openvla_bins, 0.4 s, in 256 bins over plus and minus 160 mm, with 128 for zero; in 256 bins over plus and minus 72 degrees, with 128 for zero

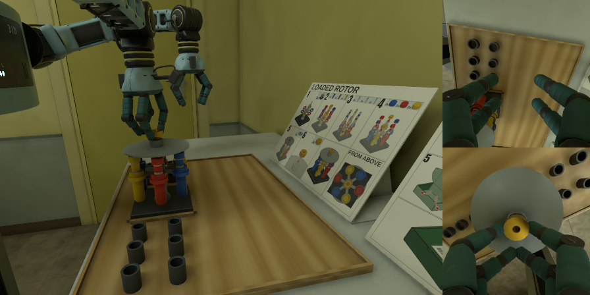R -162 -37 552, 4 96 28, -29 28 -92, 24, tips 18 -20 131, 19 20 131, -19 6 127, -19 -6 127. L -89 -142 754, 3 96 28, 94 -12 32, 44, tips 18 30 131, 19 -30 131, -19 -30 131, -19 30 131. Base. Camera 301, -3 -96 -28

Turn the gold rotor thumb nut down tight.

137 125 135 131 207 152 21 128 128 128 127 128 128 128 128 128 128 128 128 128 128 128 128 128 128 101 128 128 128 128 128 128 128 128 128 128 128 128 128 128 128
